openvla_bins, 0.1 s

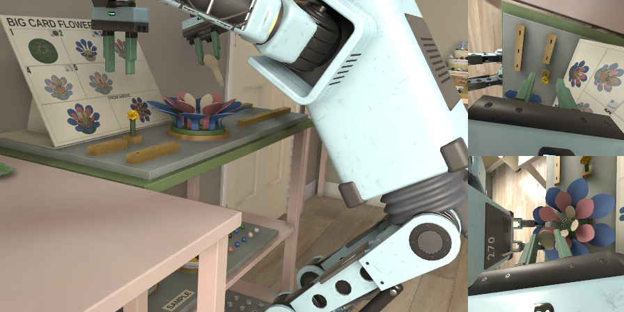R -63 -249 1272, 13 90 -41, -91 27 30, 33. L -237 -184 1050, -5 97 25, -89 -16 43, 42. Base. Camera 1085, 5 -97 -25

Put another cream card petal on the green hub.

126 132 119 124 116 136 70 128 128 128 128 128 128 96 128 128 128
